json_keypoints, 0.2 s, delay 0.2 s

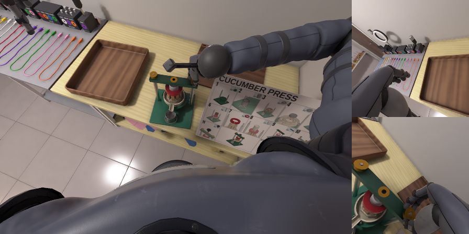R 437 -150 210, 1 0 -100, 99 -17 1, 18, tips 12 29 123, 25 59 125, 5 64 125, -10 41 57, -21 41 52. L 551 269 430, 1 0 -100, -97 -26 -1, 96, tips 15 12 123, 21 -106 124, 4 -106 125, -13 -107 122, -28 -104 102. Base. Head -12 66. Camera 108 -12 654, 40 -8 -91, -21 -98 0
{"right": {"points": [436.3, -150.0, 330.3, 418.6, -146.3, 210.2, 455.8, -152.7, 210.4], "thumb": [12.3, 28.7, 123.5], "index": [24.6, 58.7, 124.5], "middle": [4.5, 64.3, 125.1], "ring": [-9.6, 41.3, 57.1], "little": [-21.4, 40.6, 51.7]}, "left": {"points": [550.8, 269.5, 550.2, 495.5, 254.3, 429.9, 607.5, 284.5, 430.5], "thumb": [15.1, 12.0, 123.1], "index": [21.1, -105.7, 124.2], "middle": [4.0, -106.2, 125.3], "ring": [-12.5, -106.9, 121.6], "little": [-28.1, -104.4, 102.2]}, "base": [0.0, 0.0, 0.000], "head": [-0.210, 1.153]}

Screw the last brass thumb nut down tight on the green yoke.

{"right": {"points": [437.5, -150.8, 330.1, 428.1, -146.1, 210.0, 448.9, -154.6, 210.2], "thumb": [20.2, 66.0, 105.7], "index": [21.1, 43.2, 117.8], "middle": [4.9, 43.4, 114.3], "ring": [-10.2, 42.8, 55.5], "little": [-21.0, 40.6, 51.7]}, "left": {"points": [551.0, 269.2, 550.3, 495.6, 254.0, 430.0, 607.6, 284.2, 430.6]}}
